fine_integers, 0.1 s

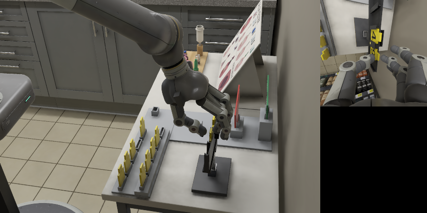R 740 -51 219, 35 3 -94, 94 -5 35, 15, tips 0 -8 174, 30 54 178, 0 30 178, -30 54 178. Base. Camera 814 -834 835, -19 80 -57, 98 19 -6
73963,-5086,21933,20889,19911,4056,1504,0,-792,17410,3034,5435,17799,0,3041,17816,-3034,5407,17784,0,0,0

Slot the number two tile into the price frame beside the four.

70978,-4726,23721,20876,19910,4063,1531,0,-803,17405,3034,5497,17797,0,3058,17809,-3034,5435,17785,11,0,1
